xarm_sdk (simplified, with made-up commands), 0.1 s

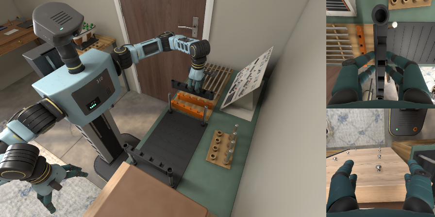R 302 -340 255, 0 0 -100, 0 100 0, 112, tips 19 -66 131, 19 66 131, -19 66 131, -19 -66 131. L 457 338 242, 0 0 -100, 5 -100 0, 17, tips 19 16 130, 19 -17 131, -19 -17 131, -19 16 130. Base. Camera 707 -274 835, -41 52 -75, 83 55 -7
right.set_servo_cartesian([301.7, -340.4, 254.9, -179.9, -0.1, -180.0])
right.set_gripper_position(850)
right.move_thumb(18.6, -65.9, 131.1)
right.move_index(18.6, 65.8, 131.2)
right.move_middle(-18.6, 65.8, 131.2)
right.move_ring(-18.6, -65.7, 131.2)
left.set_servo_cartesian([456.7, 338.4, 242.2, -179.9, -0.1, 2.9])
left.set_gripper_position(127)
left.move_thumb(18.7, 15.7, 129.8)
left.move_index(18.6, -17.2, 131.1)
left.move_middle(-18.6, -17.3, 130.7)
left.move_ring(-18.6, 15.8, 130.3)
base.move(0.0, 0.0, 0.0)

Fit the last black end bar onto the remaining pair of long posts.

right.set_servo_cartesian([301.8, -340.7, 254.7, -179.9, 0.0, -180.0])
right.move_thumb(18.6, -65.8, 131.2)
right.move_index(18.6, 65.7, 131.2)
right.move_middle(-18.6, 65.7, 131.2)
left.set_servo_cartesian([455.2, 326.6, 239.7, -179.9, -0.1, 2.9])
left.set_gripper_position(13)
left.move_thumb(18.7, -12.3, 113.8)
left.move_index(18.6, 26.8, 97.1)
left.move_middle(-18.6, 26.2, 98.9)
left.move_ring(-18.6, -26.2, 99.4)
base.move(0.1, -0.1, 0.0)
